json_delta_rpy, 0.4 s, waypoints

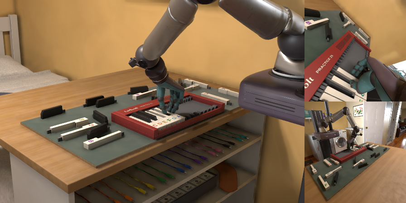R 439 109 50, -5 1 -100, -5 -100 -1, 18, tips 15 31 123, 24 64 125, 6 64 125, -10 41 63, -22 40 57. Base. Camera -356 1037 496, 65 -69 -32, -72 -69 3

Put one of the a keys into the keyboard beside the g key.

{"arm": {"position": {"x": 0.0, "y": 0.5, "z": 7.4}, "grip": 0.24, "thumb": {"thumb_x": -0.1, "thumb_y": -6.2, "thumb_z": 2.0}, "index": {"index_x": 0.1, "index_y": -0.6, "index_z": 0.0}, "middle": {"middle_x": 0.0, "middle_y": -0.2, "middle_z": -0.1}, "ring": {"ring_x": 0.0, "ring_y": -1.5, "ring_z": 2.7}, "little": {"little_x": 0.6, "little_y": -0.6, "little_z": 2.1}}}
